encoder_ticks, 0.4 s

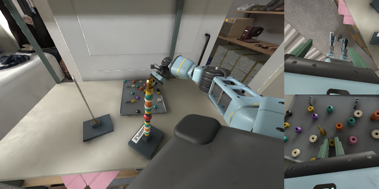R joints 101 61 -80 49 -49 81 -94, 577 -485 21, 18 65 -73, 96 -27 0, 18. L joints 155 47 -85 127 129 -100 84, 318 181 287, 0 0 -100, 0 -100 0, 110. Torso joints 387. Base. Head -43 40. Camera 184 -58 459, 56 -52 -65, -68 -73 0
3199,2738,1137,2603,1485,2967,976,18,3807,2587,1087,3494,3521,915,3008,110,387,0,0,2048,1561,2507

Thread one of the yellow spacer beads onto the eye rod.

3225,2753,1142,2632,1473,2981,1008,14,3807,2587,1087,3495,3521,915,3008,110,387,0,0,2048,1563,2507
